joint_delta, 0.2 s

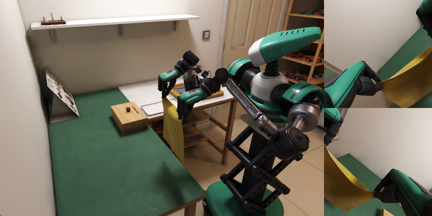R joints 77 28 -38 106 37 -99 36, 576 -108 356, 26 -1 -97, 96 13 26, 0, tips 13 41 125, 17 50 125, 6 45 63, -10 43 56, -22 41 51. L joints 87 36 -52 105 47 -92 45, 579 107 357, 25 0 -97, -96 12 -25, 0, tips 15 -39 126, 16 -52 126, 6 -45 63, -10 -43 56, -22 -42 51. Torso joints 245. Base. Camera 923 820 815, -30 -83 -47, -94 34 0

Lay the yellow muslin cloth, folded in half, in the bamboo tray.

R499502502500501501499501t504522492i503482493m500500500r500500500l500500500 L501498499499499499501500t502478491i504519492m500500500r500500500l501501500 B504494457
